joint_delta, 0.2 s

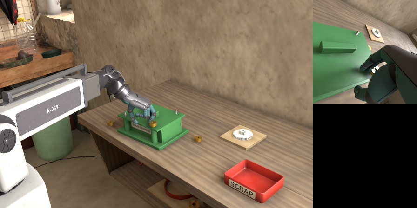R joints -12 84 66 -35 -69 73, 664 33 104, 1 0 -100, 61 -79 1, 37, tips 15 22 122, 24 73 123, 8 75 123, -8 32 78, -18 32 70. Torso joints 659. Base. Camera -258 -791 743, 70 57 -42, 60 -80 -7

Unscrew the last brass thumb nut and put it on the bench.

R505497484502499499497t500500500i500501500m498494499r500499499l500500501 B500500500
